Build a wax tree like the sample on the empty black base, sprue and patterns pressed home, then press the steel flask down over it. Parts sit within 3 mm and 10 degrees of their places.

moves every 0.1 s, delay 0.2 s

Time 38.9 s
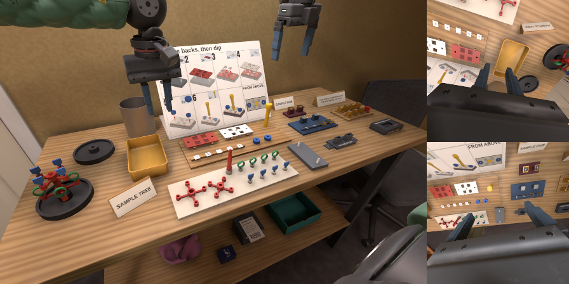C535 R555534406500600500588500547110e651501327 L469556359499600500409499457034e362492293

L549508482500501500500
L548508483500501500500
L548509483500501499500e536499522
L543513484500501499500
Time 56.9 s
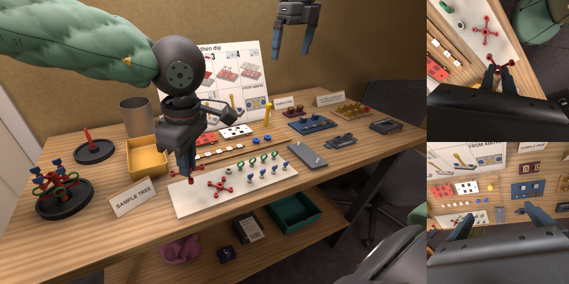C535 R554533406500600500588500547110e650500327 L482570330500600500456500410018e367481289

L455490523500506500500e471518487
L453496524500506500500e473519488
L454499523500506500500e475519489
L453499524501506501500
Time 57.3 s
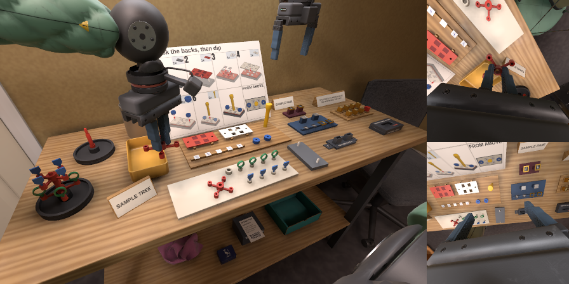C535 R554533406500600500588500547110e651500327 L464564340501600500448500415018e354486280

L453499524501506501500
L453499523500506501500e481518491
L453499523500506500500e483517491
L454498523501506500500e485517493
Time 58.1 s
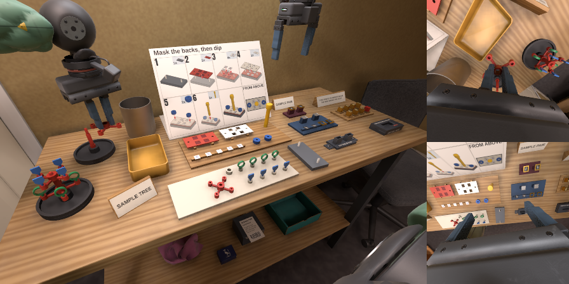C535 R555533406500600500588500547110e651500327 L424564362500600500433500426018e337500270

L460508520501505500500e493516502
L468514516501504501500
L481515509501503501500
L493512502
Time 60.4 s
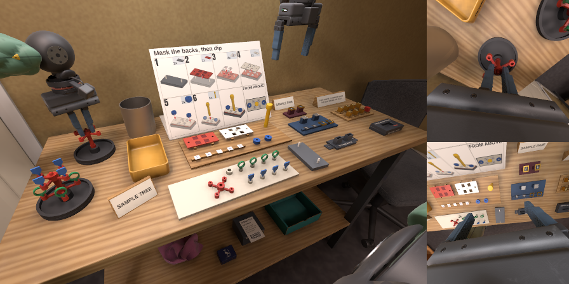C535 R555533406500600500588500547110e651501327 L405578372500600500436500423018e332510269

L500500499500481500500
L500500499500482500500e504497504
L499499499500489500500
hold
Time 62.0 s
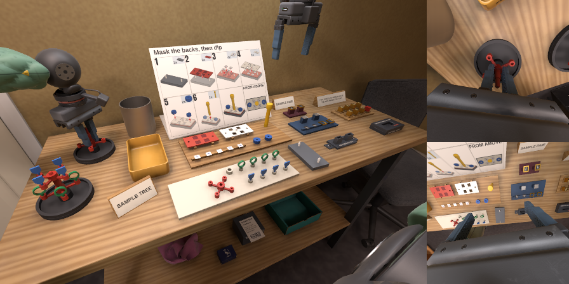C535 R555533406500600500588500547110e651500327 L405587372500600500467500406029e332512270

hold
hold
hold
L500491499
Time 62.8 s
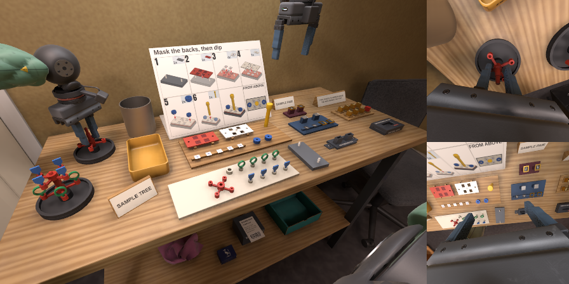C535 R555533406500600500588500547110e651501327 L405582372500600500467500406029e333508269

L533468492500491500488e516482511
L544484490500491500500e519486517
L549493490500491500500e521487521
L553498488500491500500e524488524
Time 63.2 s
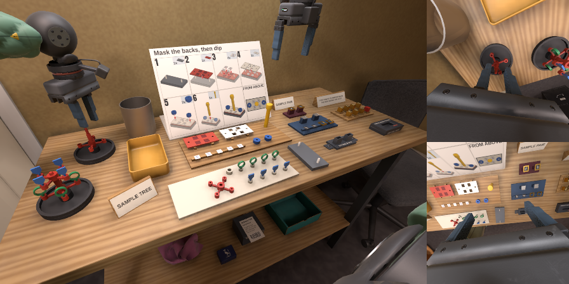C535 R555533406500600500588500547110e651501327 L415567370500600500479500402017e339499271

L552498488500491499500e525489524
L552499488500491499500e526490524
L553498488500491500500e529489525
L553499488500491500500e531489526
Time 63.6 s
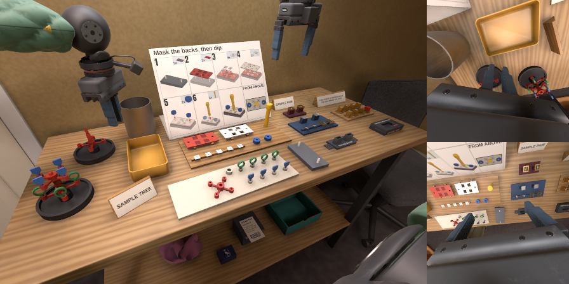C535 R555533406500600500588500547110e651500327 L434566366500600500491500400017e346494277

L552499488500491499500e532490525
L552499488500492499500e534490524
L552499488500492500500
L553498488501491500500
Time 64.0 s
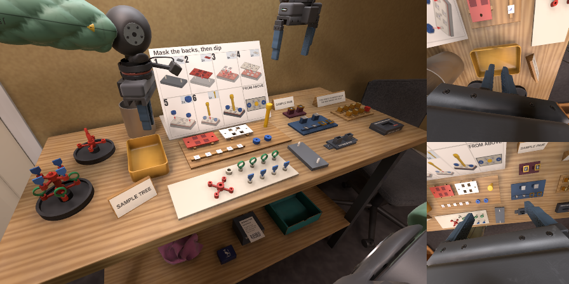C535 R554533406500600500588500547110e651500327 L460566361500600500506500400017e362486288

L552498488501491499500
L552498488500491499500e541490522
L551499489500491499500e543490521
L552499488500491500500e545492520
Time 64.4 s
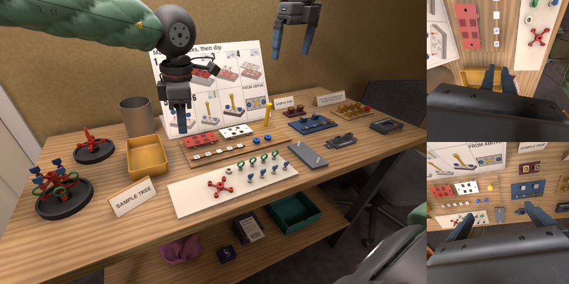C535 R554533406500600500588500547110e650500327 L483566356500600500520500402017e379479296

L552502488500491500500e546494519
L547511490500491500500e544499520
L541522491500492499500e540504521
L526532493501493499500
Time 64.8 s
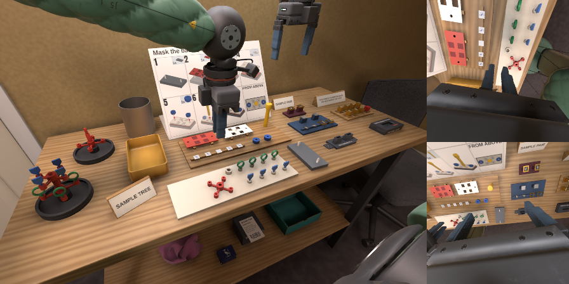C535 R554533406500600500588500547110e650500327 L506567351499600500533500406017e398475302

L511537496501493499500
L502528498
L499517499500499500500
L499507498
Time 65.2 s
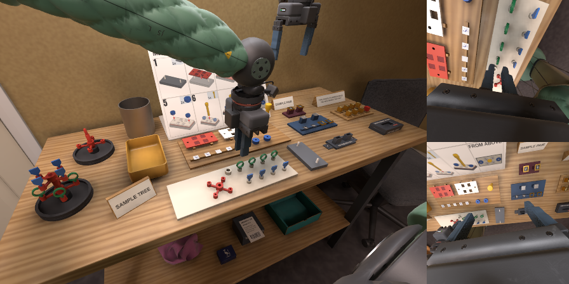C535 R554533406500600500588500547110e649500327 L515582349500600500543500410017e406478308

L500501498
hold
hold
hold
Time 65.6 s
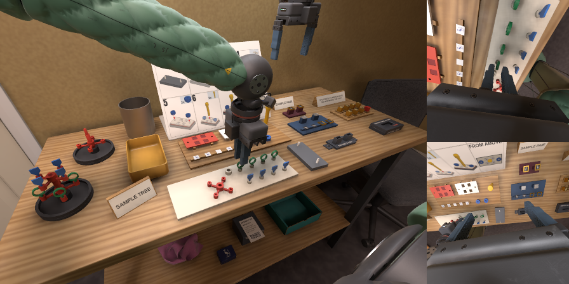C535 R554533406500600500588500547110e650500327 L515585349500600500543500410017e406479309

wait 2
L499503499500502500500
L499508499500504500500
L499511499
L499510499
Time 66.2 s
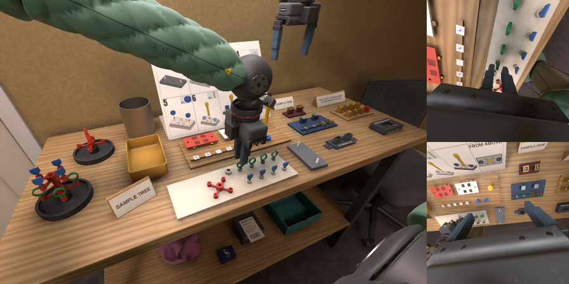C535 R554533406500600500588500547110e650500327 L515587349500600500541500409017e406481310

L500506499
hold
hold
L499498498500500500483
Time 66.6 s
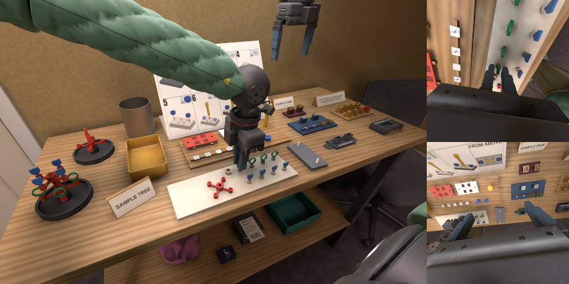C535 R554533406500600500588500547110e650500327 L515591349500600500540500408017e407482311

hold
hold
hold
hold
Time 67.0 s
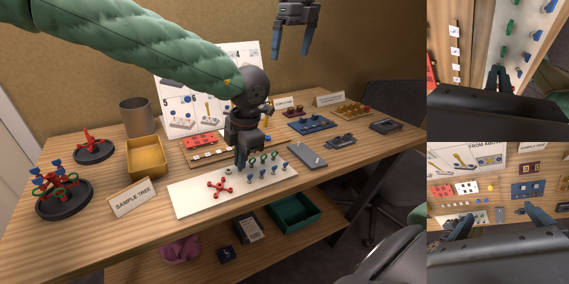C535 R554533406500600500588500547110e650500327 L515591349500600500540500408005e407482311

hold
L500494499
L500488499
L500478499
L499469499e498492493
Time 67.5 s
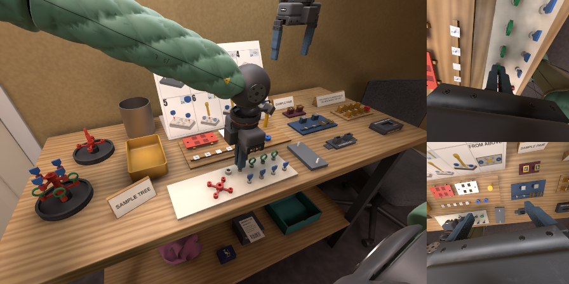C535 R554533406500600500588500547110e650500327 L515588349500600500540500408005e406481310

L497457499e496487489
L493450499e491487487
L477458502e479492486
L460471505
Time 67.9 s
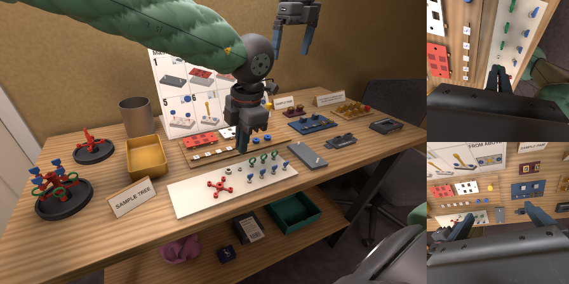C535 R554533406500600500588500547110e650500327 L513572350500600500540500408005e403475304

L450486506
L445494507500500500500
L445498507e462510486
L446498507e464509485
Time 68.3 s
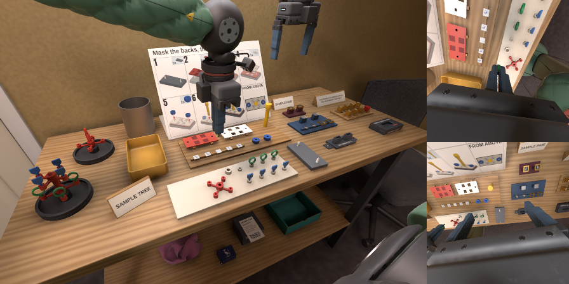C535 R554533406500600500588500547110e650500327 L494564353500600500540500408005e386475296

L446498507e464511485
L445499507e464513484
L444499507e466514483
L445499507e469513483
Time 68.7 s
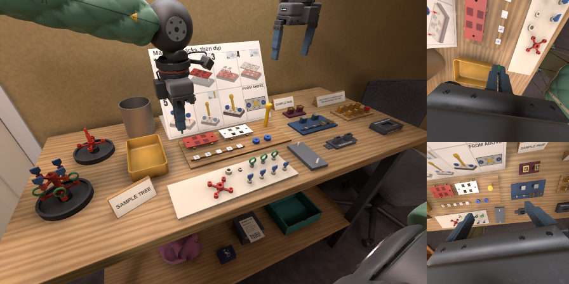C535 R554533406500600500588500547110e650500327 L470564357500600500540500408005e368478287

L446498507e470513483
L447498507e472514484
L446499507e473515483
L444499507e474515483
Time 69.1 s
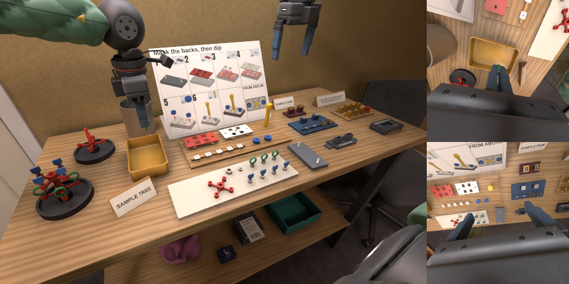C535 R554533406500600500588500547110e651500327 L450564360500600500540500408005e358482280

L445499507e476515484
L445499507e479514485
L447499507e481514486
L446499507e482515486
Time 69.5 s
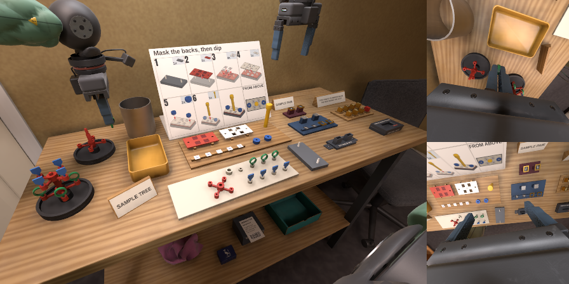C535 R554533406500600500588500547110e651500327 L426564364500600500540500408005e345487270

L448506507e483517489
L453516506e485519494
L466528504e489520501
L482536501e493520507
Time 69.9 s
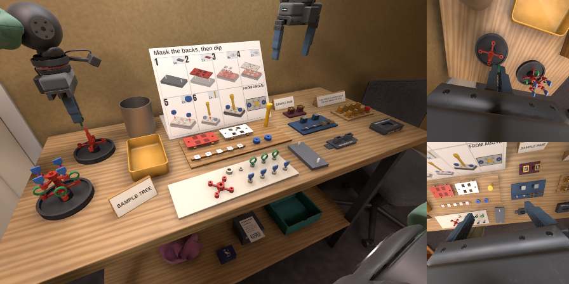C535 R555533406500600500588500547110e651501327 L401567368500600500540500408005e335495261

L494530500e497516509
L499519499
L500507499
L500501498
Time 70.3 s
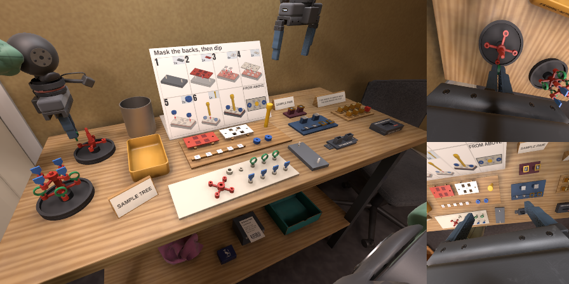C535 R555533406500600500588500547110e651501327 L397580369500600500540500408005e333500262

hold
hold
hold
hold
hold
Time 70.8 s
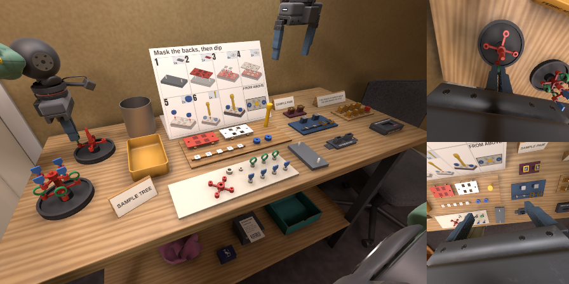C535 R555533406500600500588500547110e651501327 L397581369500600500540500408005e332501262

L500500499500502500500
L499501500500503500500
L499502500
L499503500
L500504499
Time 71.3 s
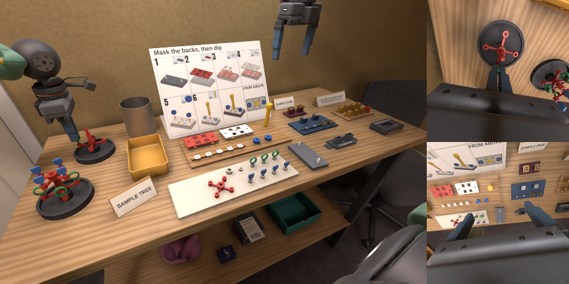C535 R555533406500600500588500547110e651501327 L397581369500600500537500407005e332501263

L500503498
L500501498
hold
hold
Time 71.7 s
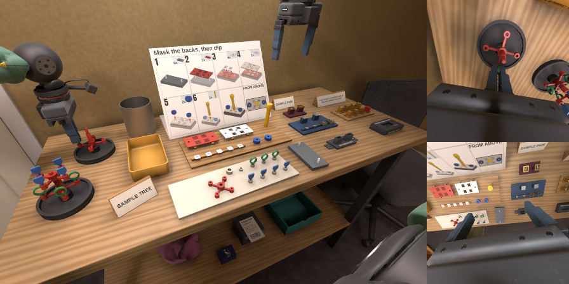C535 R555533406500600500588500547110e651501327 L397583369500600500537500407005e332502263

L500501499
L499504499
L499506499
L500508499
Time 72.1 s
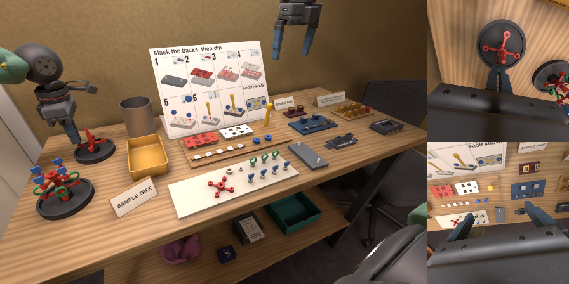C535 R555533406500600500588500547110e651501327 L397584369500600500537500407005e332503263

L500508499500501500500
L500507499
L500501499500500500500
L500495499
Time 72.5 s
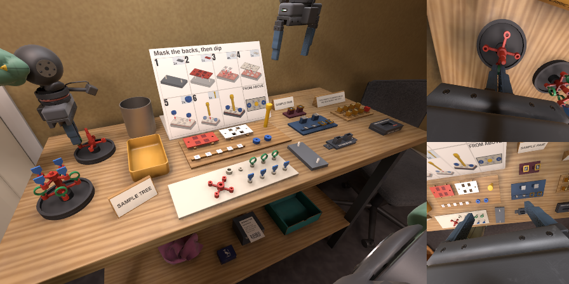C535 R555533406500600500588500547110e651501328 L396584370500600500537500407005e332503264

L499493499
L500492498e503497504
Le503498504
hold
